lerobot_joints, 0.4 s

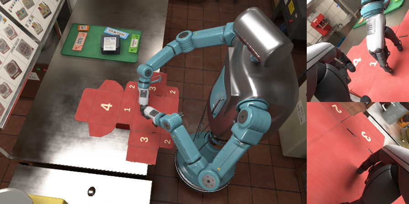R joints 62 17 -78 65 91 -53 -54, 487 -10 867, 0 1 -100, 2 100 1, 43, tips 16 8 124, 15 88 125, 6 44 73. L joints 24 35 -35 122 30 -63 15, 452 113 965, 19 -13 -97, -79 56 -23, 34, tips 15 -13 109, 15 -80 110, 6 -44 74. Torso joints 381. Base. Camera 407 751 2115, 2 -54 -84, -99 -11 4
{"right_j1.pos": 62.3, "right_j2.pos": 16.6, "right_j3.pos": -78.4, "right_j4.pos": 65.0, "right_j5.pos": 91.4, "right_j6.pos": -52.8, "right_j7.pos": -53.9, "right_grip.pos": 45, "right_thumb_x.pos": 15.8, "right_thumb_y.pos": 7.7, "right_thumb_z.pos": 123.8, "right_index_x.pos": 15.4, "right_index_y.pos": 88.0, "right_index_z.pos": 125.4, "right_middle_x.pos": 6.0, "right_middle_y.pos": 43.7, "right_middle_z.pos": 73.4, "left_j1.pos": 23.8, "left_j2.pos": 34.7, "left_j3.pos": -35.5, "left_j4.pos": 121.9, "left_j5.pos": 30.5, "left_j6.pos": -63.3, "left_j7.pos": 14.6, "left_grip.pos": 35, "left_thumb_x.pos": 15.5, "left_thumb_y.pos": -13.1, "left_thumb_z.pos": 109.4, "left_index_x.pos": 15.2, "left_index_y.pos": -80.2, "left_index_z.pos": 110.2, "left_middle_x.pos": 6.0, "left_middle_y.pos": -43.7, "left_middle_z.pos": 73.9, "t1.pos": 381.2, "forward.pos": 0.0, "left.pos": 0.0, "turn_left.pos": 0.0}

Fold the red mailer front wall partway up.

{"right_j1.pos": 61.7, "right_j2.pos": 16.5, "right_j3.pos": -78.7, "right_j4.pos": 64.1, "right_j5.pos": 91.2, "right_j6.pos": -52.5, "right_j7.pos": -54.5, "right_grip.pos": 50, "right_thumb_x.pos": 15.7, "right_thumb_y.pos": 3.9, "right_thumb_z.pos": 123.9, "right_index_x.pos": 15.3, "right_index_y.pos": 90.3, "right_index_z.pos": 125.3, "right_middle_x.pos": 6.0, "right_middle_y.pos": 43.7, "right_middle_z.pos": 73.5, "left_j1.pos": -3.9, "left_j2.pos": 34.0, "left_j3.pos": -35.6, "left_j4.pos": 134.4, "left_j5.pos": 1.3, "left_j6.pos": -50.3, "left_j7.pos": 24.0, "left_grip.pos": 35, "left_thumb_x.pos": 15.7, "left_thumb_y.pos": -13.7, "left_thumb_z.pos": 109.2, "left_index_x.pos": 14.9, "left_index_y.pos": -80.3, "left_index_z.pos": 110.2, "left_middle_x.pos": 6.0, "left_middle_y.pos": -43.6, "left_middle_z.pos": 74.4, "t1.pos": 380.7, "forward.pos": 0.1, "left.pos": 0.0, "turn_left.pos": 0.0}
